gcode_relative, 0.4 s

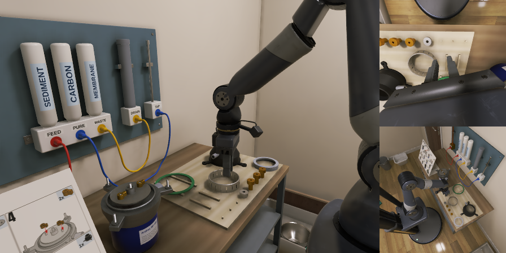R 424 22 120, 0 -1 -100, -31 95 -1, 24. Base. Camera 100 582 457, 61 -73 -29, -77 -63 -4

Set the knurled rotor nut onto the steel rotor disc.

G91 G1 X-16.6 Y-44.0 Z-38.9 A0.6 B-0.1 C10.8 S23.7
